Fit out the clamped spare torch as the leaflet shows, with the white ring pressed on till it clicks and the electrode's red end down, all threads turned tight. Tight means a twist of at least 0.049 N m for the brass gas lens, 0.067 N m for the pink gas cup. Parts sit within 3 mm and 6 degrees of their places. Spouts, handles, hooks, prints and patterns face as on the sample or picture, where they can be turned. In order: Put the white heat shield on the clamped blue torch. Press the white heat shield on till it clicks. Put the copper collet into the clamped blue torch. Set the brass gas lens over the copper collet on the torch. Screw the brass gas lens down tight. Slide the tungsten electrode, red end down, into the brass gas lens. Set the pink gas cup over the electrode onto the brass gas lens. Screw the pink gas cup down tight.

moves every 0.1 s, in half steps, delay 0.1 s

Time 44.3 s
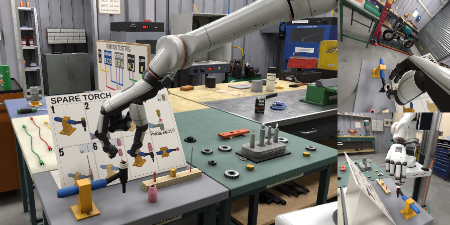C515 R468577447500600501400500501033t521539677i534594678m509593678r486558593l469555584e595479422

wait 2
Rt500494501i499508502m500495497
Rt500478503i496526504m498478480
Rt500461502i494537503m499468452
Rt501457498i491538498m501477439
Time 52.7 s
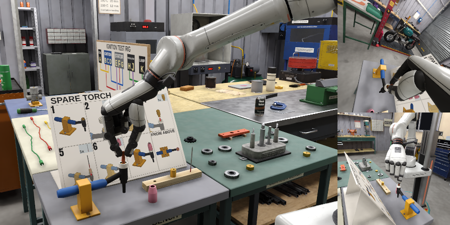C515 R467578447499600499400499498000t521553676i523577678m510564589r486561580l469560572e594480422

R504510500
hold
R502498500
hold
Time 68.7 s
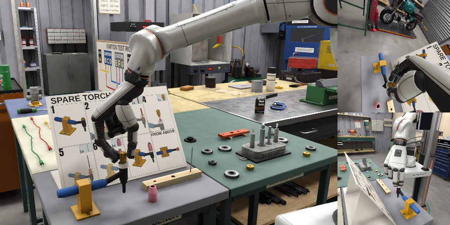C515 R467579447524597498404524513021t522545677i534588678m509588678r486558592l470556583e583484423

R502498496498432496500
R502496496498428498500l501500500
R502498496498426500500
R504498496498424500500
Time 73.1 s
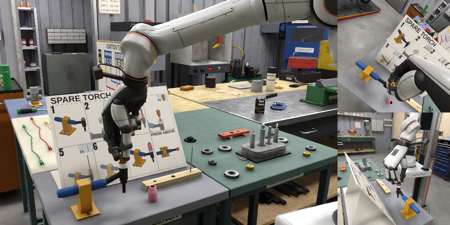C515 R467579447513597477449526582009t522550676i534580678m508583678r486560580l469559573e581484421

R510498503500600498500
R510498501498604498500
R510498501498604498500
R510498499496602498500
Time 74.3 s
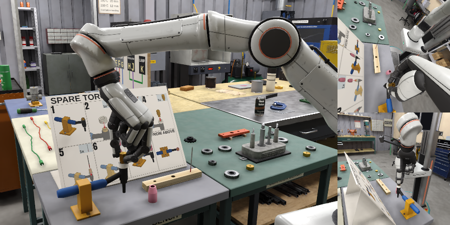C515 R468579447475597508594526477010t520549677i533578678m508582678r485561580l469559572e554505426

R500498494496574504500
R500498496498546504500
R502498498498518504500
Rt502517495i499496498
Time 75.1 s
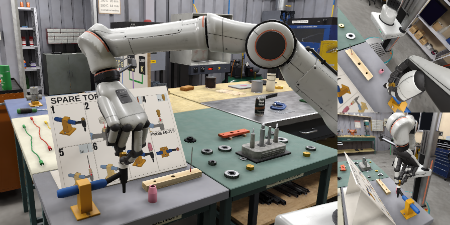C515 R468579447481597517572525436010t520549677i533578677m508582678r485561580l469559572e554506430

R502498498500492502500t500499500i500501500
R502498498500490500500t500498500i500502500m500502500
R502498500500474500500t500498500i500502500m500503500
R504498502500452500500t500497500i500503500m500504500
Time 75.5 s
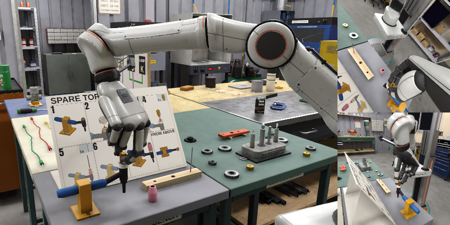C515 R468579447480597515577525441014t520547677i534580678m508584678r485561580l469559572e554506429

R504498502502430500500i500506500r500497504l501498505
R504498504502412500500t501499499i500506500r500497509l500498505
R504498506502400500500m501501500r500500507l501497505
R502498506502396500500t501501500r500499504l501499506
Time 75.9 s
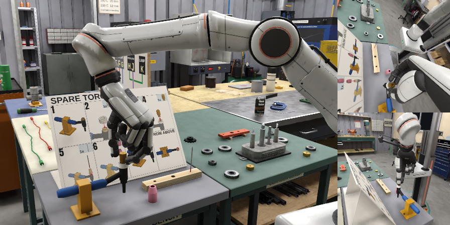C515 R468579447474596501596526492021t521545677i534586678m508587678r486558586l469557577e554504426

R500498506502396498500r500500503l501499506
R500498506502394498500r500500503l501500505
R498496504502396500500r500500503
R498496502502394502500r500500503
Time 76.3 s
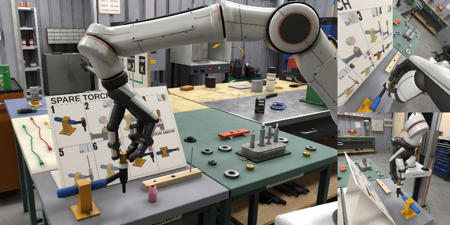C515 R468580447481596482573527563021t521545677i534587678m509588678r486558590l470556584e561497422

R496496502504394502500
R496496502504394502500r500499502
R496496500502396502500
R496498500502396502500
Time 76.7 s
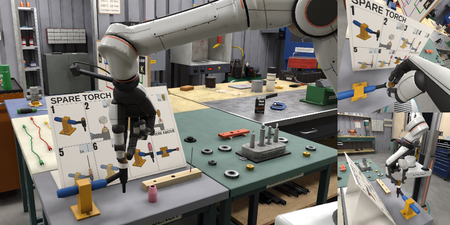C515 R468579447500596473504527596021t521545677i534587678m509588678r486557593l470556584e572489420

R496496500502400502500
R496496498502408504500
R498496498500414504500
R498496496500422504500
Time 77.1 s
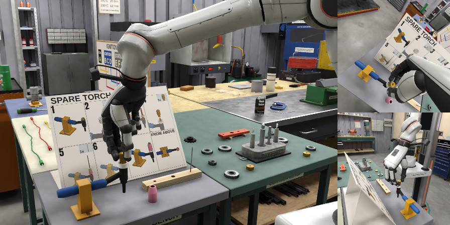C515 R468579447518596480438527574021t521545677i534587678m509588678r486557594l470556584e580485421

R498496498500426504500
R500496498500430504500
R500498498500430502500
R500498496498430502500
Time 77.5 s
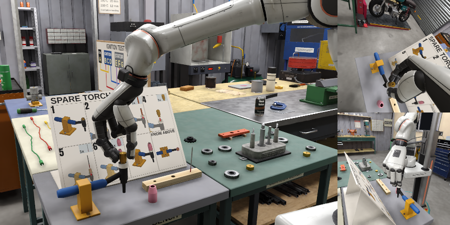C515 R468579447526596493408527529021t521545677i534587678m509588678r486557594l470556584e582484423

R500498496498432502500
R502496498498430502500
R502498498498428502500
R502498498498426502500
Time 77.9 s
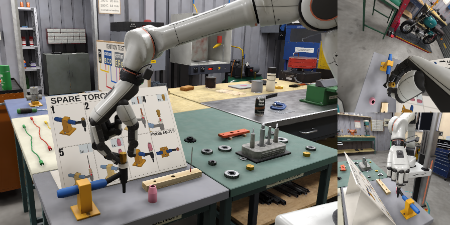C515 R467579447526596507406527477021t521545677i534587678m509588678r486557594l470556584e579486426

R504498496498424500500
R504498496498422500500
R506500496498418500500
R506498498500416498500
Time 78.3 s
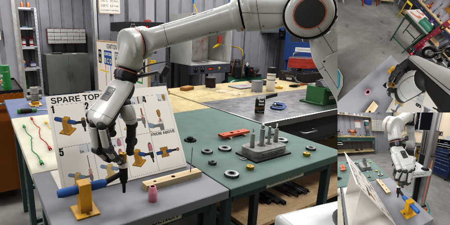C515 R467579447517597520435526428021t521545677i534587678m509588678r486557594l470556584e573490429

R506498498500414498500
R506500498498412498500
R508500501498412498500
R506498500500424498500
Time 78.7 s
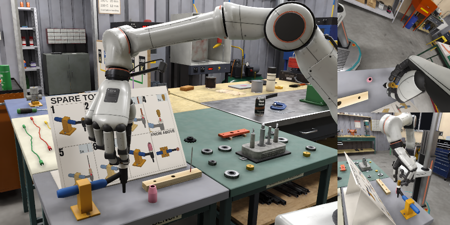C515 R468579447500597526494526404021t521545677i534587678m509588678r486557594l470556584e564497431

R504498500500440496500
R504500498500466496500
R502500500
hold
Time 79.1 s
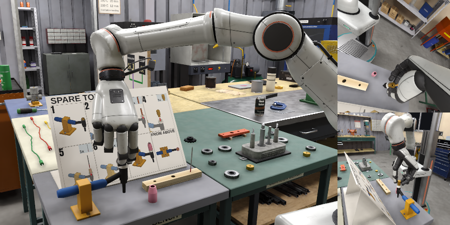C515 R468579446491597524530526408021t521545677i534587678m509588678r486557594l470556584e558502432

hold
R502500498500502500500t500504500i500498500m500497500
R502498498500504500500t500506500i500496500m500495500
R502496500500506500500t500506500i500496500m500495500
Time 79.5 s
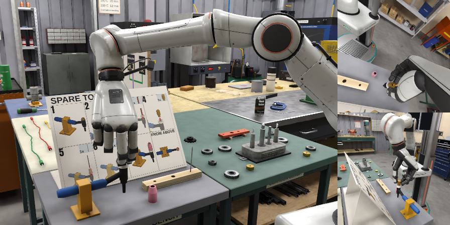C515 R468579447492597524529526408018t521547677i534586678m509586678r486557594l470556584e558502432

R502498500500506500500t500500499i500496500m500495500
R504498498500506500500i500496500m499500500
R502498498500510502500i500495500
R500498500500528502500i500495500m500501500
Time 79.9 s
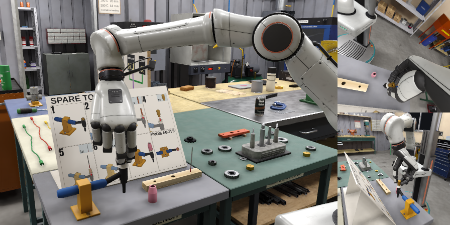C515 R468579447494597525524526406014t521547677i534581678m509583678r486557594l470556584e558502432

R500498500500550500500t501503499i499499499m500498499
R498498500500570500500t501509498i499497498m500495498r500501497l500500498
R496498500500584502500t501515496i498495497m500492497r500500496l501500496
R498496502500590504500t501515496i499493498m500492497r500500496l501501496
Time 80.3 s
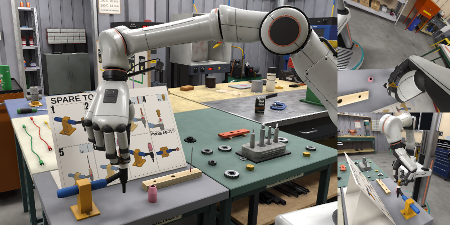C515 R468580447506597525483526405011t522549676i534579677m509583678r486557592l470556583e562499432

R498496504500588504500r500500496l501501496
R498496502500584504500r500500496l501501496
R498496504502582504500m499492496r500501496
R500496504502580504500r500501496l500501497
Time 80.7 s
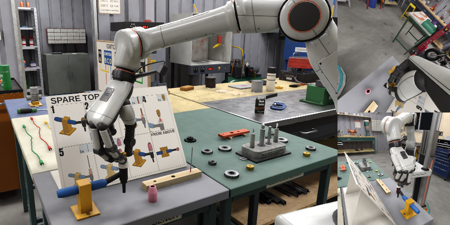C515 R467580447521596516428526435009t521550676i534579678m509583678r486557587l470557578e571492430

R500496504502578504500r500501496l500501497
R500496506502574504500
R502496506502570502500r499501497l500501497
R502496504502568502500
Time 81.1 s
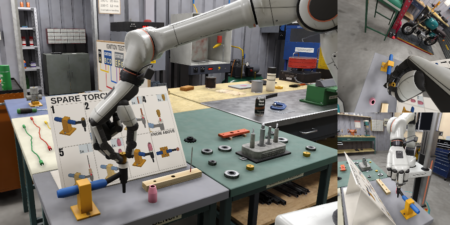C515 R467580447526597502404526487009t521551676i534579678m508583678r486558582l470558574e578486426

R502496504502568502500r499502498l500501498
R504496504502570500500
R504496504502568500500
R504496504502570500500t501513496i498493497m500490496r500502499
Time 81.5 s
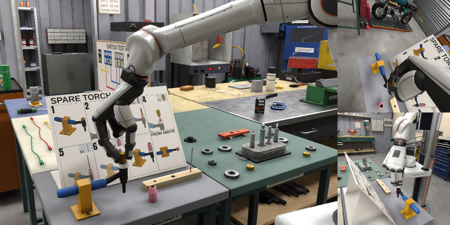C515 R467580447523597489411526537009t521551676i534579678m508583678r485560580l469559572e582484423

R506496504502574498500
R506496504500580498500
R508496505500586498500
R508496505500592498500
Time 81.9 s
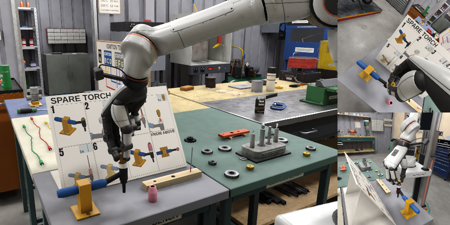C515 R467580447513596477447526581009t522551676i534579677m509583678r486561579l469559572e581484421

R508496503500600498500
R510496501500604498500
R510496501500604498500
R510496499498604498500
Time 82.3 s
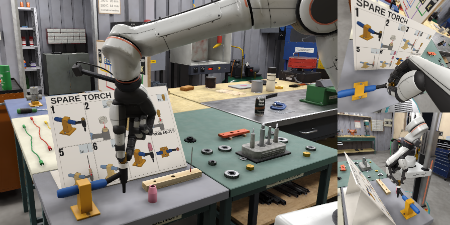C515 R467580447493597475518526595009t522550676i534579677m509582678r486561579l469559572e574488419

R510496497496604498500
R508496497496604498500
R508496495496604498500
R508496495496604498500
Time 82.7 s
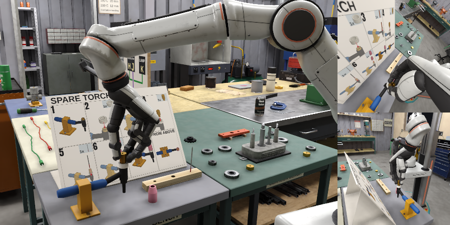C515 R468580447477596487582526552009t522550676i534579677m509582678r486561579l469559572e562496421

R506496494496602500500
R505496492496602502500t501515495i499495498
R503496492496602502500
R502496494496592502500
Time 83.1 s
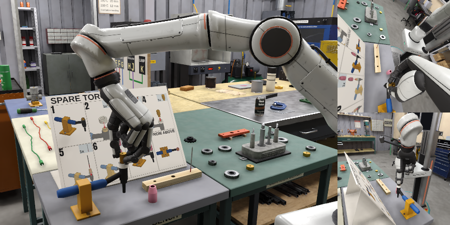C515 R468580447475596507594526478009t521550676i534578677m509582678r486561579l469559572e554504425

R502496494496574502500
R502496496496550502500
R502496498498522504500
R502496498498504504500
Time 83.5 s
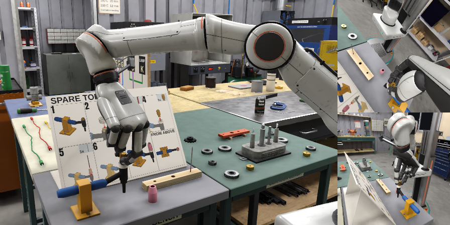C515 R468580447482597518573525436009t521550676i534578677m509582678r486561579l469559572e553506429

hold
hold
R504496498500496502500t501508498i499498500m500495498
R504496498500494502500t500499500i500499500m500499500
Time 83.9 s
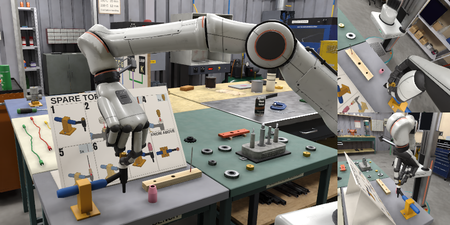C515 R468580447481597517572526436009t521550676i534578677m509582678r486561579l469559572e554506430

R504496498500490500500i500501500m500501500
R502496498500484500500t500499500i500502500m500502500
R502498500500468500500t500499500i500503500m500503500
R504498502500446500500t500498500i500503500m500503500
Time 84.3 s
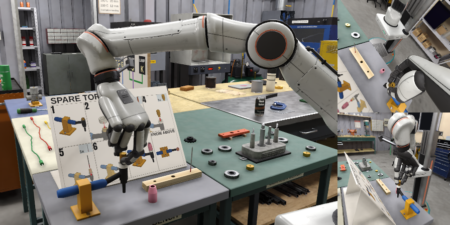C515 R468579447479597515579526444013t521547676i534580678m509583679r486561579l469559572e554506429

R506498504500422500500t500497499i500502499
R504498504502406500500
R502498504502398500500t500499500i500503500m500502499r500499502l500499502
R502498506502396498500t500501501i500504501r500496504l501498505
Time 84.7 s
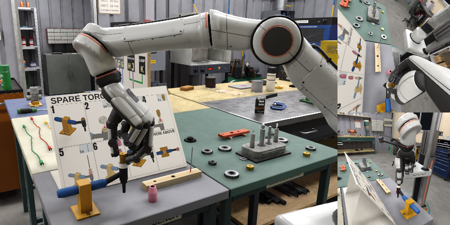C515 R468579447473596499596527499019t521544676i534583677m509586678r486561580l469559572e555504426

R502498506502394498500r500496506l500498504
R500498504504396500500i500502501r500498508l501498507
R498498504504396500500r500500507
R496498502502394500500i500501500r500500506l501499505
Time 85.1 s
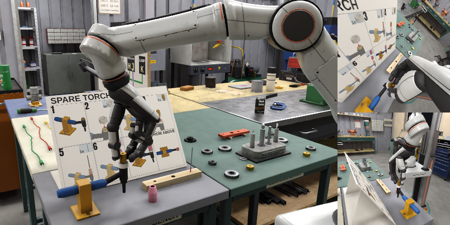C515 R468580447482596480567527569020t521545677i534587678m509588678r486557588l469556579e562496421

R496498502502396500500
R496496502502394502500r500500503l501500503
R496496500502394502500
R496496498502396504500
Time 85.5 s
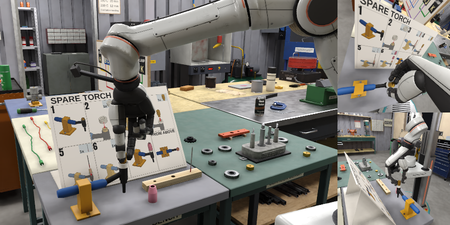C515 R468580447502596473497527596021t521545677i534587678m509588678r486557593l470556584e573489420

R496498498502402504500
R498498498502410504500
R498498496500418504500
R498496496500426504500
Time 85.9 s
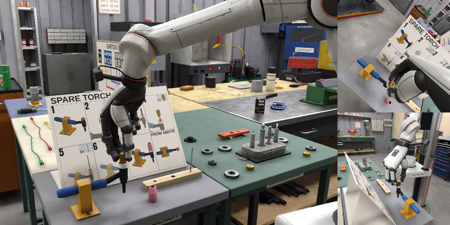C515 R468580447519596481433527569021t521546677i534587678m509588678r486557594l470556584e580485421

R500496498500428504500
R500498498500430502500
R500498498500432502500
R500498496498432502500
